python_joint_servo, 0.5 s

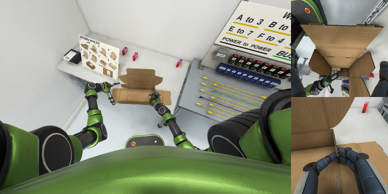R joints -15 -18 92 61 -18 43, 513 -128 821, 84 -18 -52, -20 -98 2, 0, tips 0 -12 143, 12 2 144, -12 2 147. L joints 17 11 73 52 -66 150, 544 203 822, -13 -60 -79, 98 -21 0, 126, tips 0 102 127, 12 -101 129, -12 -102 129. Torso joints 695. Base. Camera 90 -4 1679, 42 -4 -91, -8 -100 0
right.servo_j([-0.269, -0.309, 1.598, 1.069, -0.309, 0.756])
right.gripper.move(0.000)
right.move_thumb(0.000, -0.012, 0.143)
right.move_index(0.012, 0.002, 0.144)
right.move_middle(-0.012, 0.002, 0.147)
left.servo_j([0.300, 0.188, 1.266, 0.912, -1.160, 2.624])
left.gripper.move(0.126)
left.move_thumb(0.000, 0.102, 0.127)
left.move_index(0.012, -0.101, 0.129)
left.move_middle(-0.012, -0.102, 0.129)
torso.move(0.695)
base.move(0.000, 0.000, 0.000)

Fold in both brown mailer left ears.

right.servo_j([-0.284, -0.305, 1.566, 1.211, -0.272, 0.614])
right.move_thumb(0.000, 0.009, 0.131)
right.move_index(0.012, -0.012, 0.136)
right.move_middle(-0.012, -0.020, 0.134)
left.servo_j([0.234, 0.158, 1.302, 0.898, -1.113, 2.674])
left.move_thumb(0.000, 0.091, 0.136)
left.move_index(0.012, -0.083, 0.142)
left.move_middle(-0.012, -0.084, 0.140)
